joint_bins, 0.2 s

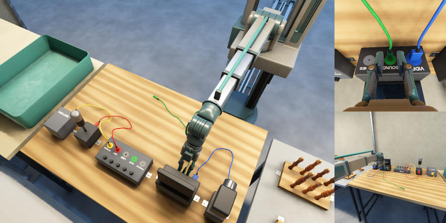R joints 3 90 143 143 1 -65 -3, 891 -39 55, 42 0 -91, 0 100 0, 27. Torso joints 591. Base. Camera 1201 61 954, -49 -28 -83, -49 87 -1

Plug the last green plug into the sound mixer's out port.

128 128 128 128 128 128 128 71 128 128 128 128
